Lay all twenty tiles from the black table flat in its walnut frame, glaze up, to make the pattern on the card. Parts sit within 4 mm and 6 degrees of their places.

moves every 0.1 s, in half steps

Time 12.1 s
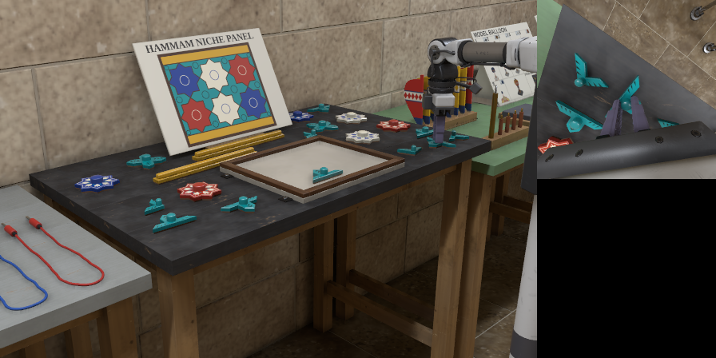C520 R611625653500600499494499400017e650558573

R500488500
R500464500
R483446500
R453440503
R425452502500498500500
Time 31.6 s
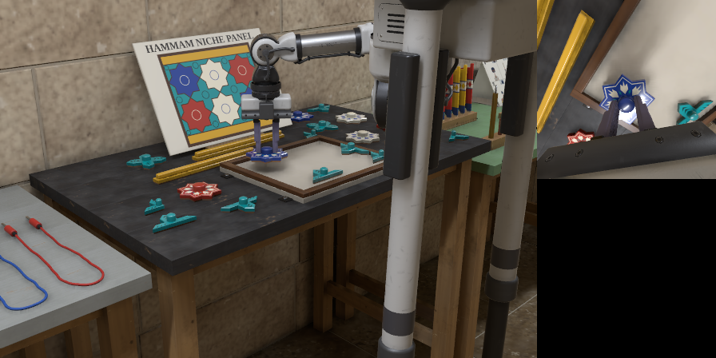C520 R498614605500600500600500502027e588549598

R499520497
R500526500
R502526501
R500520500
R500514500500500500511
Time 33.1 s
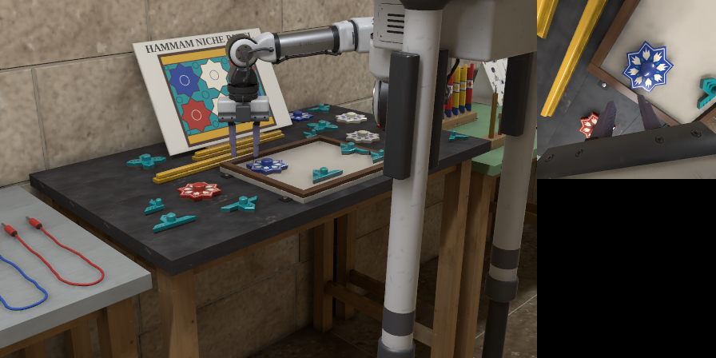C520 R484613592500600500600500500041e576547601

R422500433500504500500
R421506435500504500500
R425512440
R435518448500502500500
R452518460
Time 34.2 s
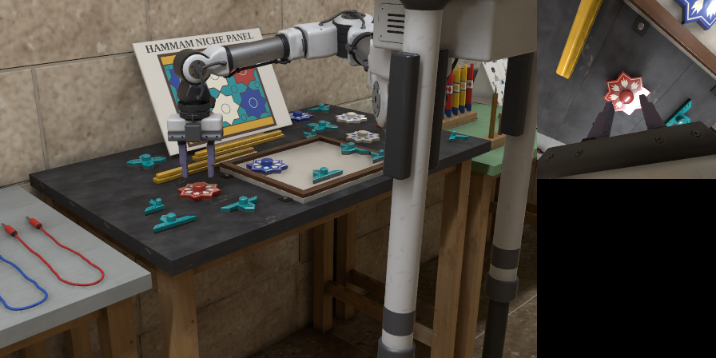C520 R462617574500600500600500497044e546548603

R500516500
R500532500
R500536500
R499528502
R500516500
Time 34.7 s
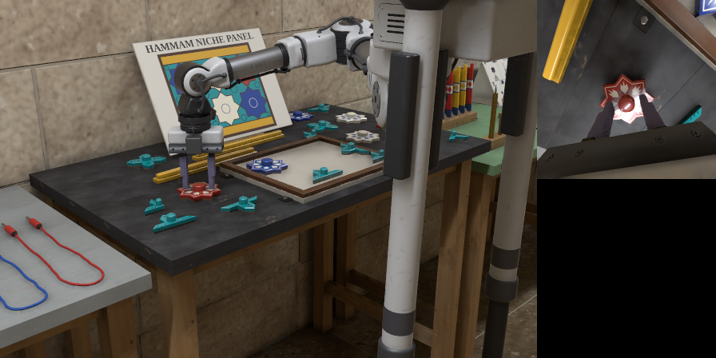C520 R462624574500600500600500497044e546552603

R500504500
hold
R500500500500500500480
R500500500
hold
hold
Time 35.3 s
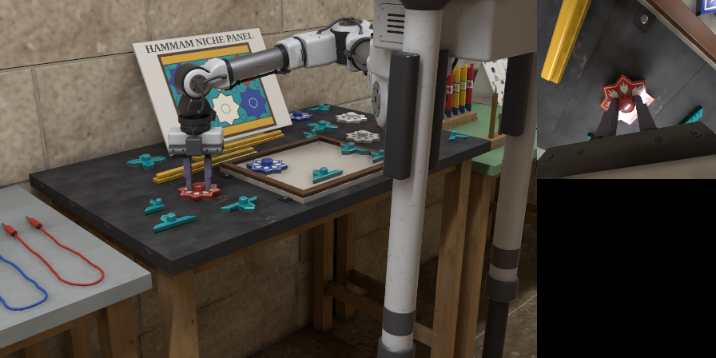C520 R461625574500600500600500497028e546552603

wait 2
R500496500
R500476500
R506454502
R532442507
R561442513
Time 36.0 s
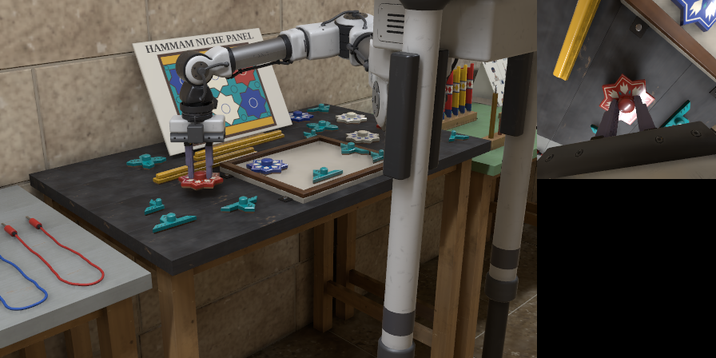C520 R464616574500600500600500497027e549548603

R583458518500498500500e589484499
R593478519498496499500
R598492521
R600496522501498498500
R600500522501496498500
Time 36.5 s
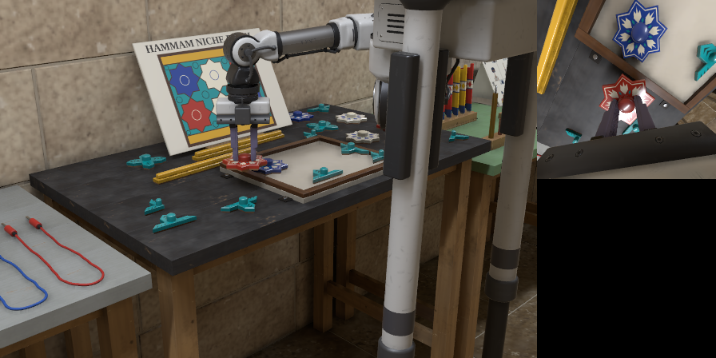C520 R489610580500600500600500499027e577545601

R597500521
R590502521498498499500
R581504517
R563504513500498500500
R544504509
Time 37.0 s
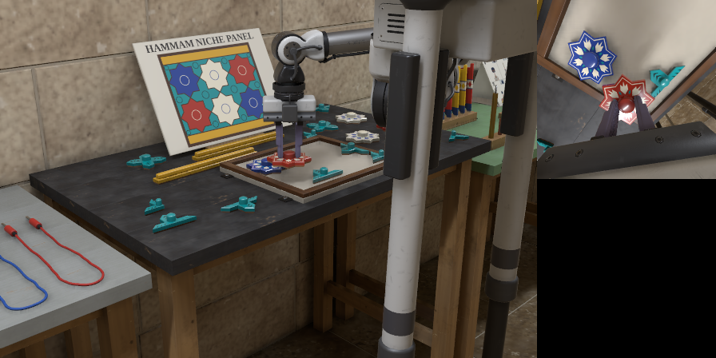C520 R512611585499600499600501501027e602547591

R523512506
R508522503
R500516500
hold
hold
hold
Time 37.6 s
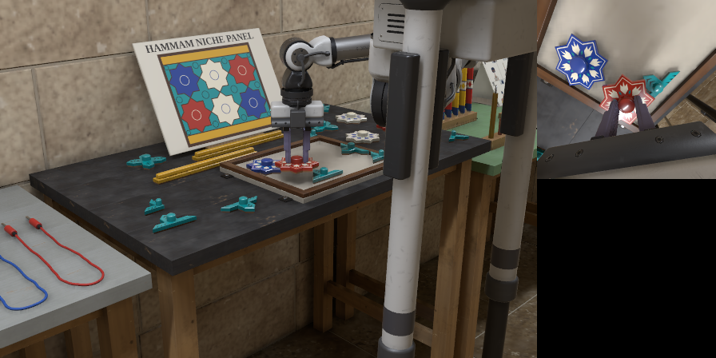C520 R515614586500600500600500501027e605549590

hold
R498510499
R498522499
R498528499
R500526500
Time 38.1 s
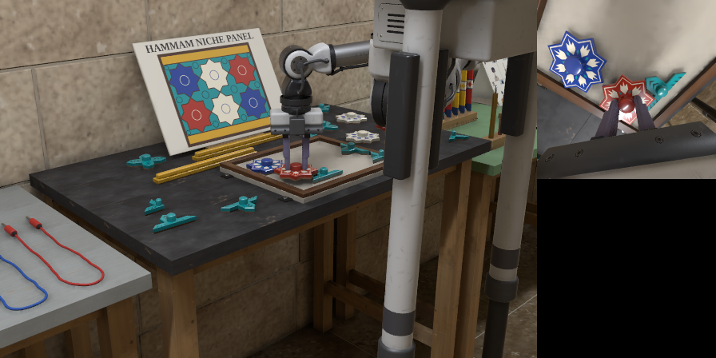C520 R514619586500600499600500501027e604551591

R500520500
R500514500502500501511
R500508500
hold
hold
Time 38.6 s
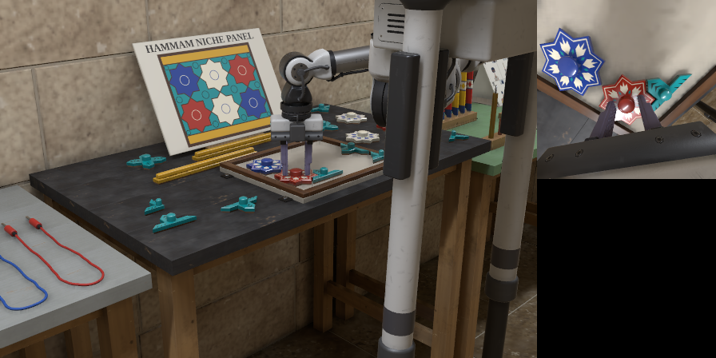C520 R514622586500600500600500501038e604552591

R502496501
R503476503
R508458513
R525460545
R544472575498500499506
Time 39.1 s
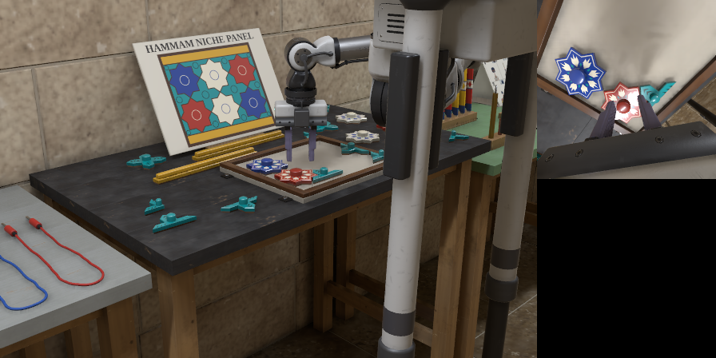C520 R518614592500600500600500501038e607549589

R555486591
R556494594
R555498593
R555500593
R556500596503500499500
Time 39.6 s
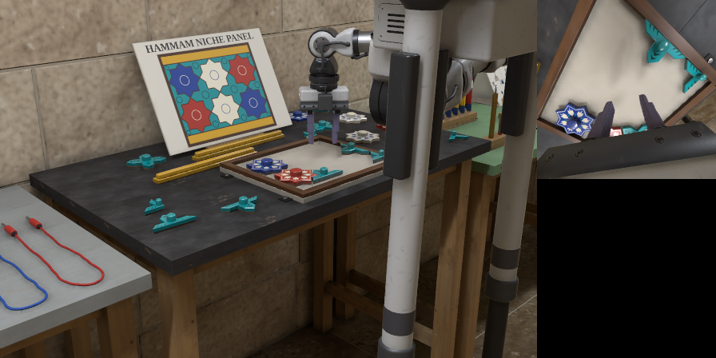C520 R533613618500600499600500501044e616550582

R556500596
R555500593
R555500593
R555502593
R555504593
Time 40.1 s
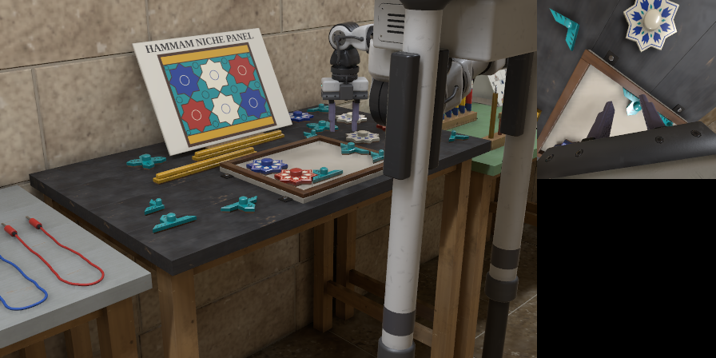C520 R548613643500600499600500502044e616552583

R555504593
R555506593
R548510587
R541514576
R533516558
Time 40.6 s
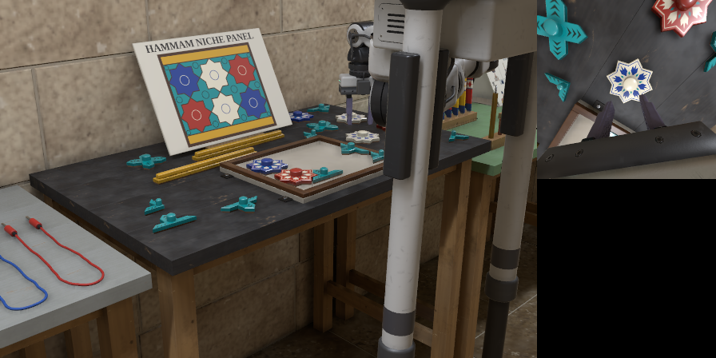C520 R562616666500600499600500501044e609555588

R522516541
R509510522
R502502507
hold
hold
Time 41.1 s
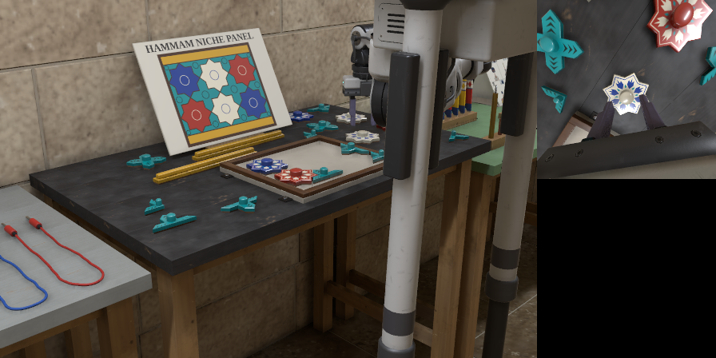C520 R564618670500600500600500502044e606557590

hold
R500516500
R501532498
R501536498
R500528500
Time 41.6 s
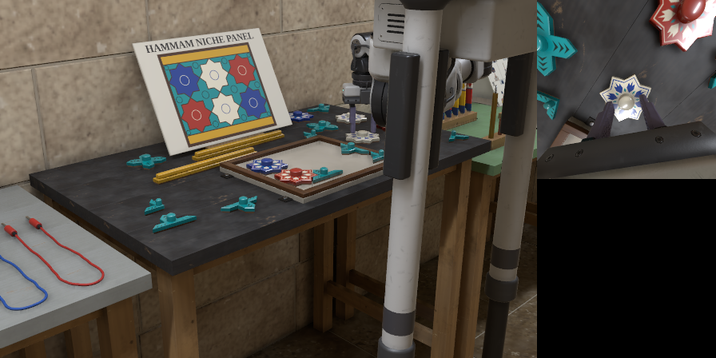C520 R564624670500600500600500501044e606559590

R500514500
hold
hold
R498500499500500500480
hold
R500500500
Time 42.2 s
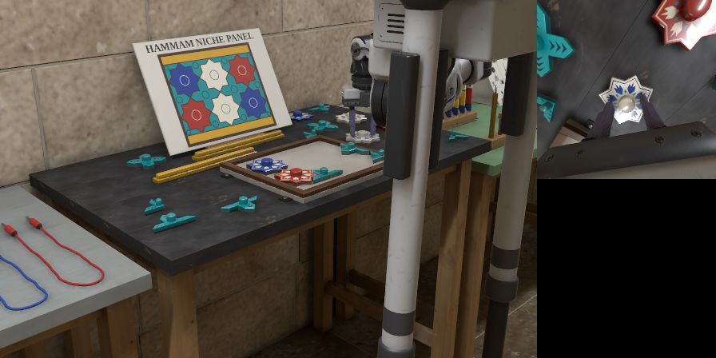C520 R564625670500600500600500501044e606560590

hold
hold
hold
R500488500
R500466500
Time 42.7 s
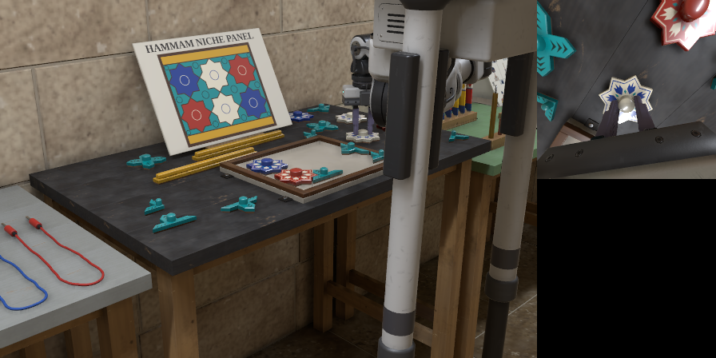C520 R564623670500600500600500501027e606560590

R493446485500502500500
R480440459500506500500
R472450435500510500500
R464470420500512500500
R461486412498514499500e536492470
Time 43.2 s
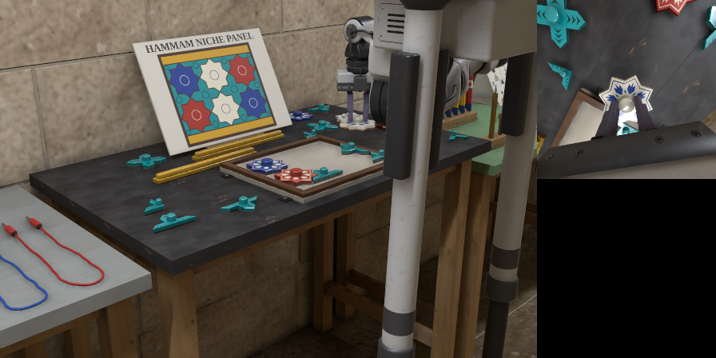C520 R557611655500600500600500494027e613552585

R457494409498514499500
R457498409499512502500
R457498409499512502500
R457498409497514501500
R457500409497514501500
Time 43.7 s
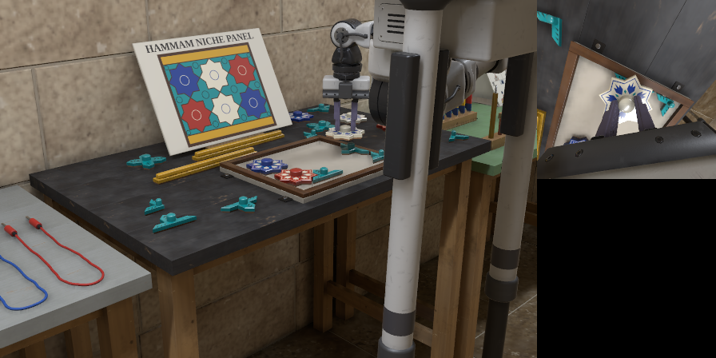C520 R546610630500600500598500481027e620550579

R459500410498514499500
R459500410498514499500
R461502412499512502500
R464504420499512502500
R470502434498510499500
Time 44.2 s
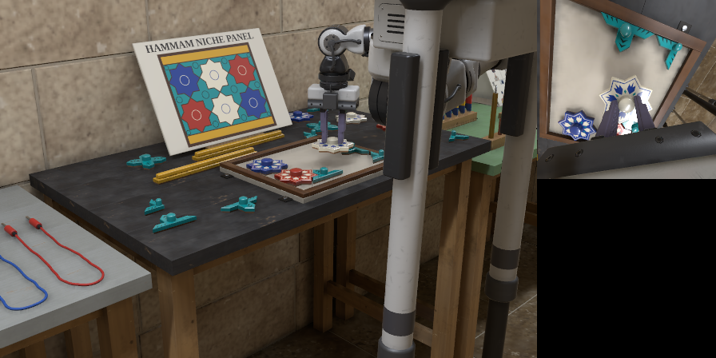C520 R536611607500600500595500470027e621547577

R475502451498508499500
R485508469
R494518487
R499520497
hold
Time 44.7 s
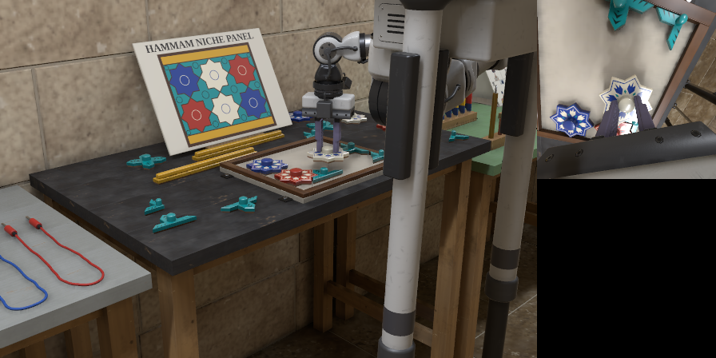C520 R533614602501600499594499467027e620548578

R500502500
hold
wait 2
R500510500
R500520500502500501500
R500526500
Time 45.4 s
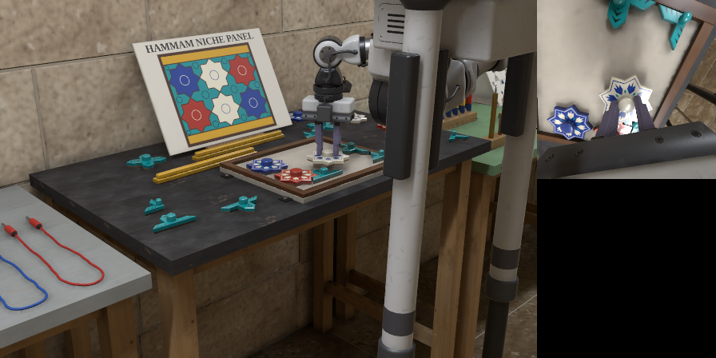C520 R533616602500600500595500467027e620549578

R500526500
R500520500
R500514500500500500511
hold
hold
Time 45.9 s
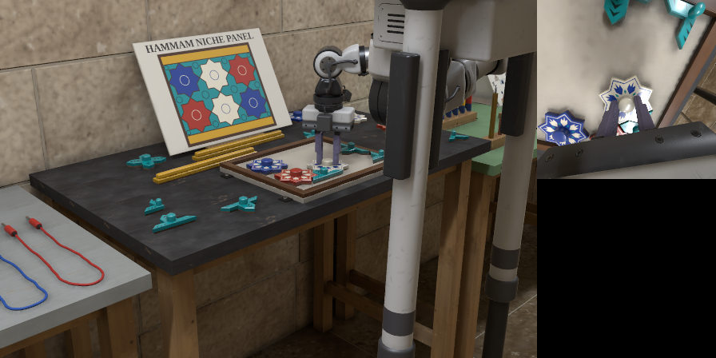C520 R533621602500600500595500467027e620551579

R500502500
hold
hold
R498496499
R494476498
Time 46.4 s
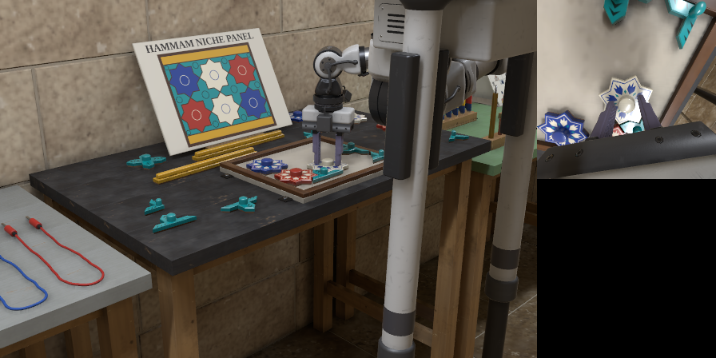C520 R533621602500600500595500467038e620551579

R485458495
R452460486
R417474478500502500500
R400488476
R397494479
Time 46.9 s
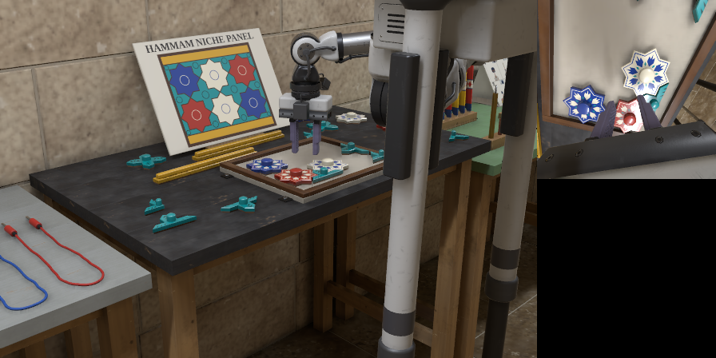C520 R518613598500600500594500466038e607546588

R395498485
R393498491
R393498497499502502500
R394500501
R396500508
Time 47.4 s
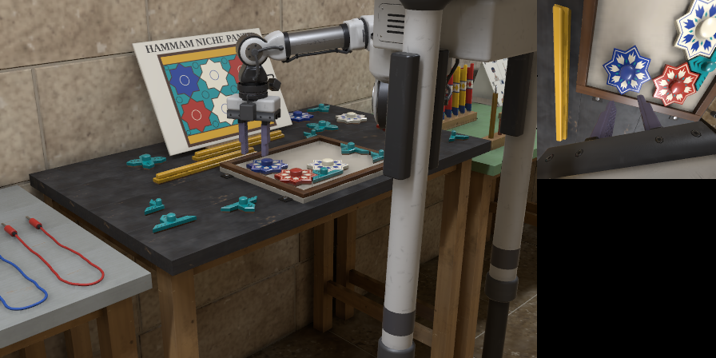C520 R489613595500600500594500465038e578546601

R395500516
R397500523502502501500
R399500529
R400500537
R402502544499502502500
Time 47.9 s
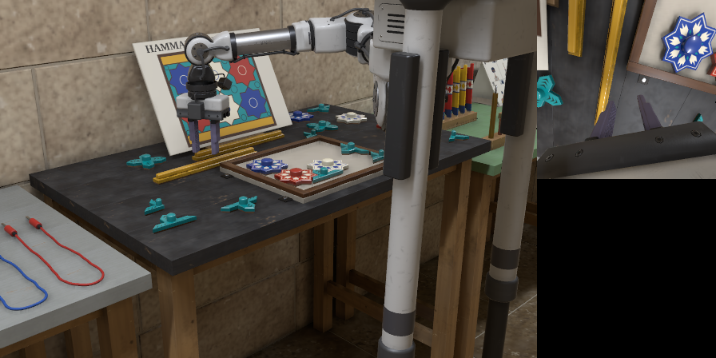C520 R461613602501600500593499465038e550548603

R405502549
R409502555
R411504560
R414508563
R425512563
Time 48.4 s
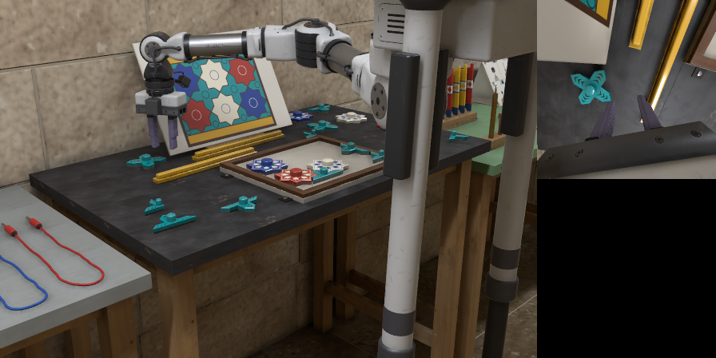C520 R436614616501600499593499464038e523553597

R437514559502502501500
R451514549
R467514535
R484508522
hold
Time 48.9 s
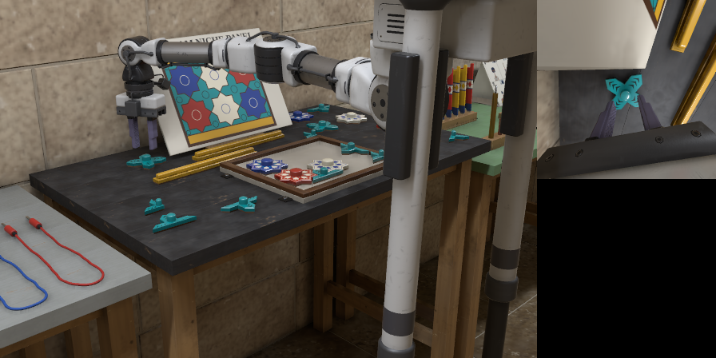C520 R424617626501600499593499463038e504557587

hold
hold
hold
R502518501502500501500
R504534501
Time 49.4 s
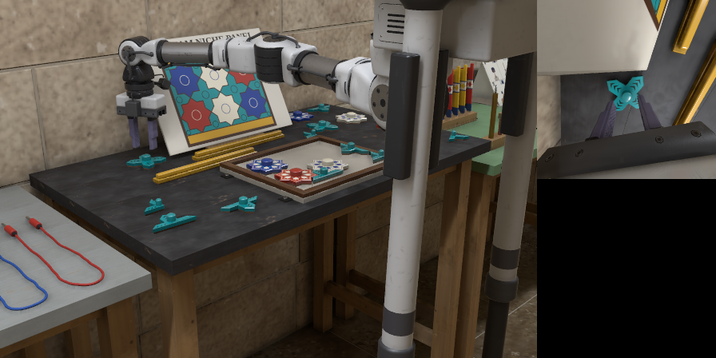C520 R424619627501600500593499463038e505558587

R504538501
R502530501
R500516500
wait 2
R500500500500500500481
hold
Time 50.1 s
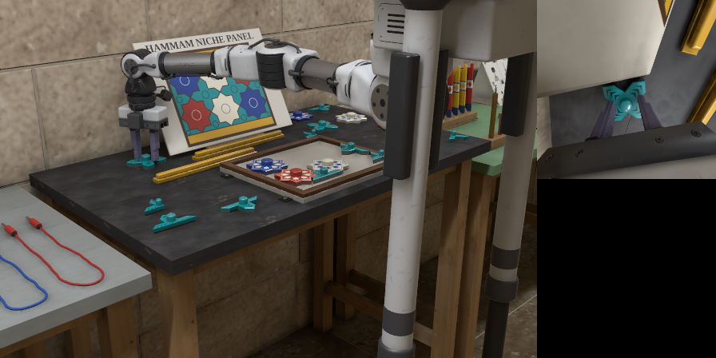C520 R424625627501600500593500463038e505561588

hold
hold
hold
hold
R500486500
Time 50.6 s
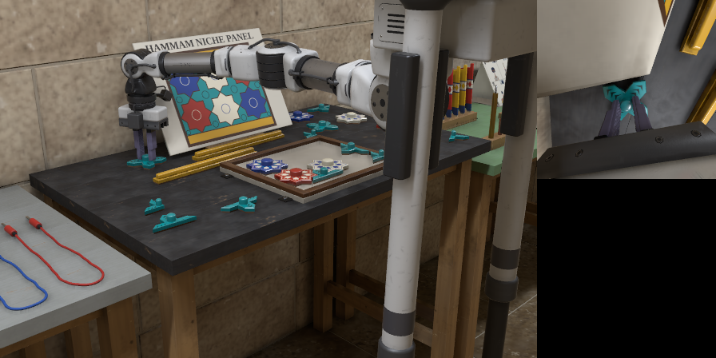C520 R424625627500600500593500463021e506561588

R500462500500500500497
R518444491500498500500
R548438477500494500500
R578450466500490500500
R595472459498488499500
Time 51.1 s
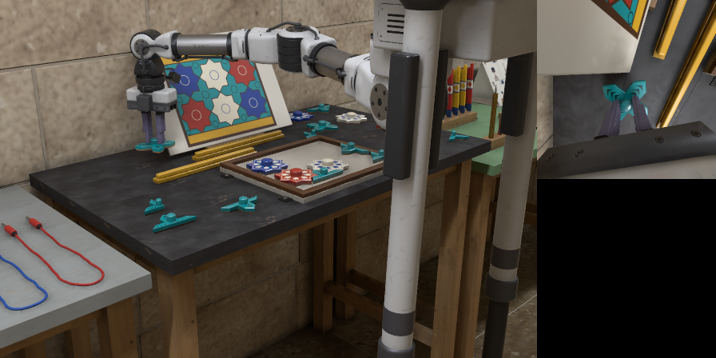C520 R434612623500600501594500467021e520552596

R602488457498488499500
R603494459498488499500
R606496463498486499500
R607498465498486499500
R607498467498486499500
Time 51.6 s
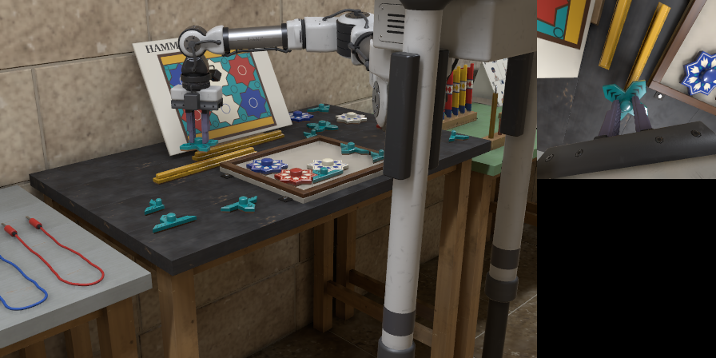C520 R462610613500600501598500479021e552548603

R605500471498488499500
R608500474498488499500
R610500477498486499500e605504485
R609500479498486499500
R610502481499486497500
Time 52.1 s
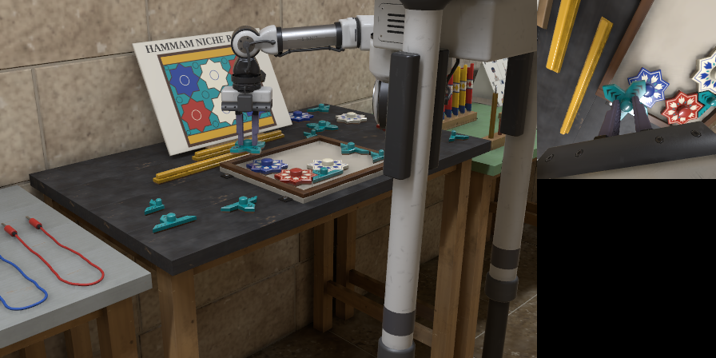C520 R491610606499600500600501491021e581547600

R605502485499488497500
R595502488498488499500
R581502492498490499500
R561502496498494499500
R537508498500496500500
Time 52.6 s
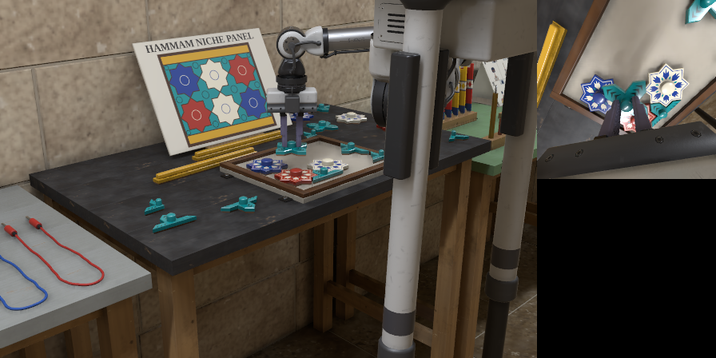C520 R514611603500600500600500501021e603548591

R515520499
R504522499
hold
hold
hold
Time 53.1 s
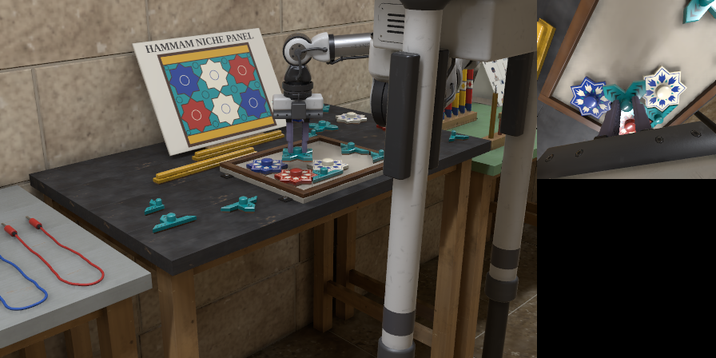C520 R516614603500600500600500501021e605550590

hold
hold
R500510500
R499522502
R499526502
R500526500
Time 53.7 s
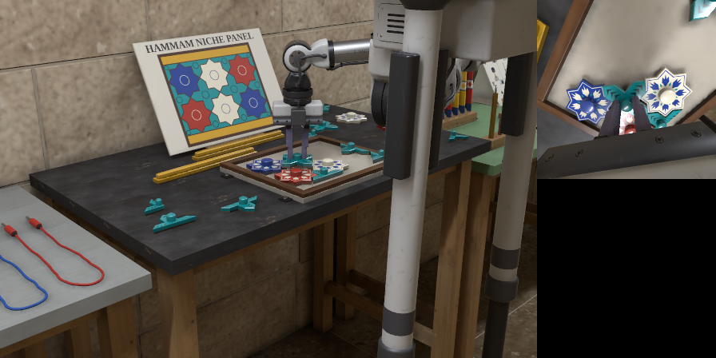C520 R516619604500600500600500501021e605551590

R500520500
R500516500500500500510
hold
hold
hold
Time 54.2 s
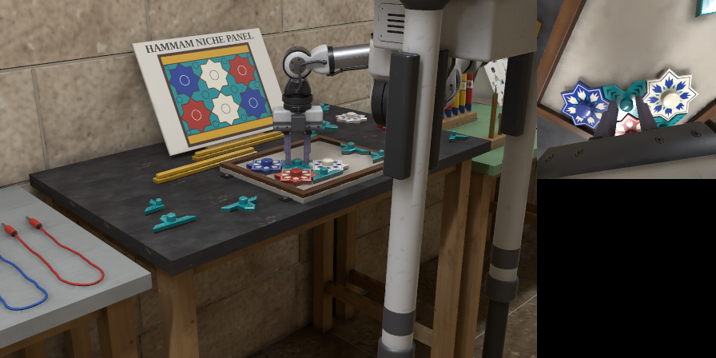C520 R516621603500600500600500501031e605553591

R500496500
R497478497
R492458487
R476460458500504500500
R459472429500508500503
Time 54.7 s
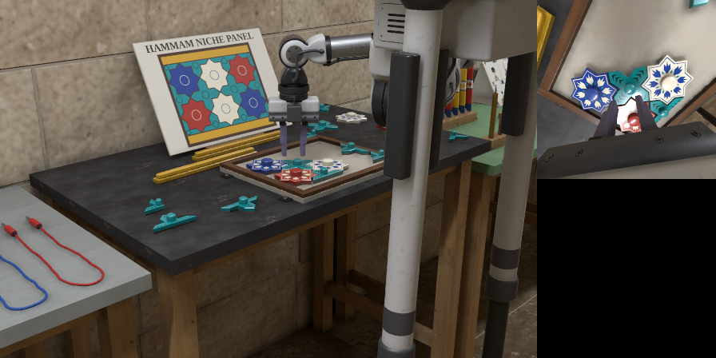C520 R512614597499600500600501499031e604549591

R447486414500508500500
R446494411498508499500
R447498410498508499500
R447500410500510500500
R447504410500510500500
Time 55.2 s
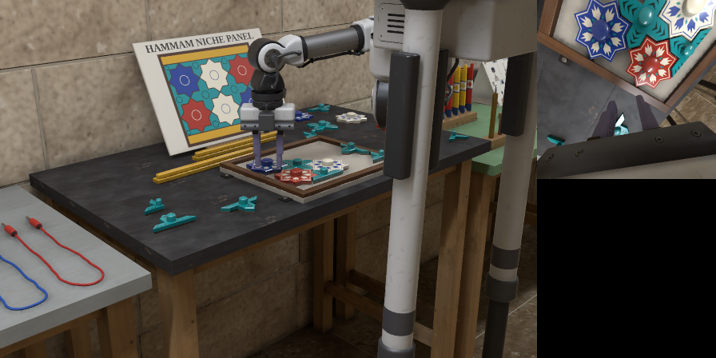C520 R498613573500600501600500491034e586545598

R448506412498508499500
R452512420498508499500
R458518431500506500500
R468518445500504500500
R478514461499504502500
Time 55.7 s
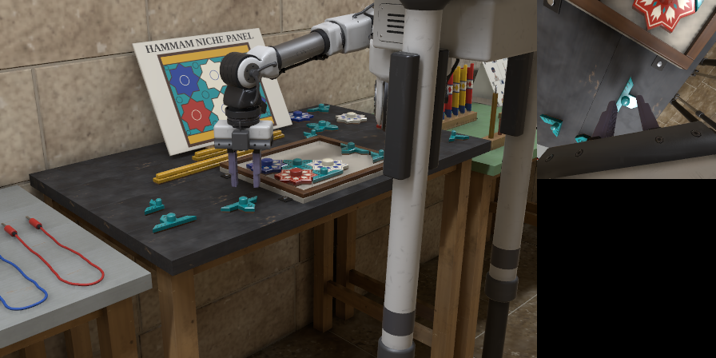C520 R487616554501600500599499485034e562543602

R488508481
hold
hold
hold
hold
R500516500
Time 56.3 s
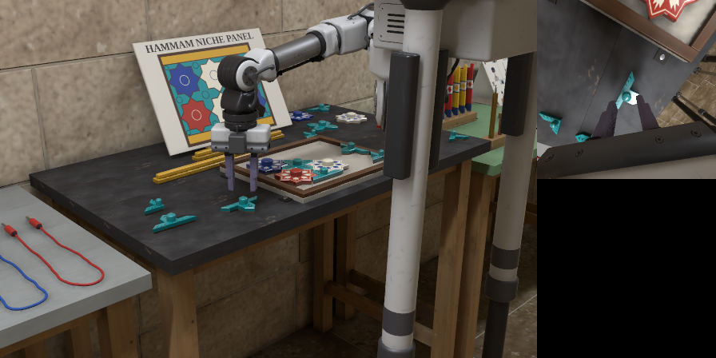C520 R486617552500600500599500484034e560544603

R502532501
R502534501
R500528500
R500516500
hold
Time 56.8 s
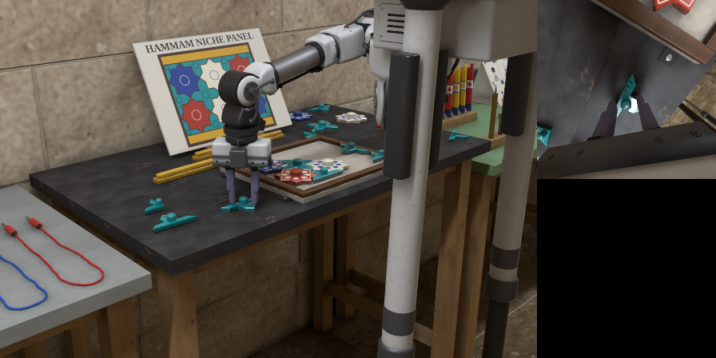C520 R486624552500600500599500484034e559548603

hold
R500500500500500500481
hold
hold
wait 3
R500496500
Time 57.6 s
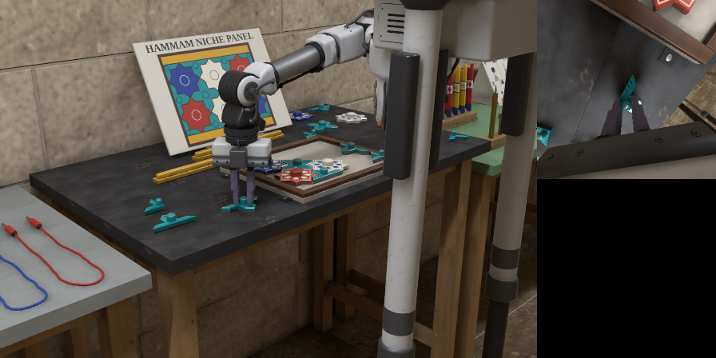C520 R486624552500600500599500484017e559548603

R499474502e508498501
R500452506e512482496
R503442535e534474493
R507444566
R511462591
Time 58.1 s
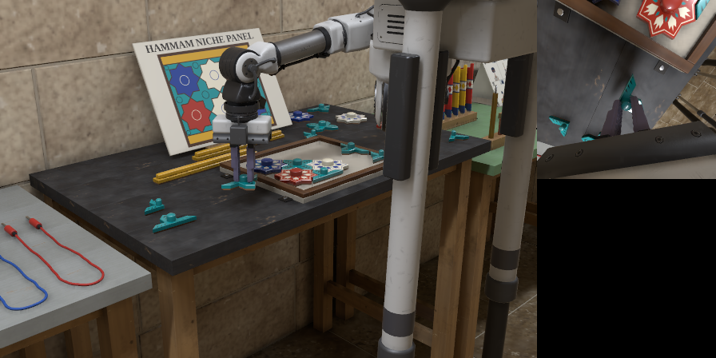C520 R487613560500600500599500484017e566543602

R514482600
R517492603
R519496604
R523498603
R528500603
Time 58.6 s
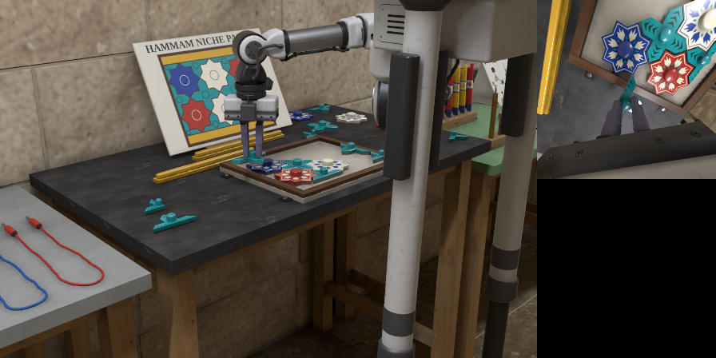C520 R491610588500600499599500484017e581545600

R530500602
R531502600
R532502591
R531502581
R525502564
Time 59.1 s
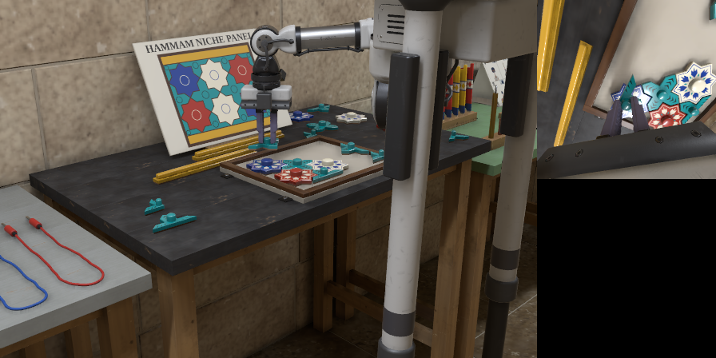C520 R500611613500600499599500484017e588548598

R517504544
R507514522
R502522507
R500516500
hold
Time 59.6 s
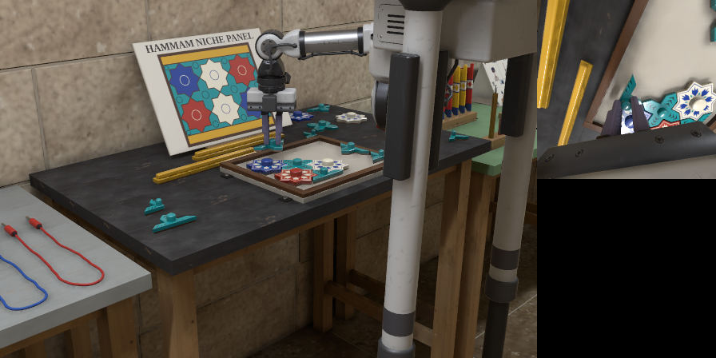C520 R502614620500600500599500484017e589550598

hold
R500500500
hold
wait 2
R500510500
R498522499
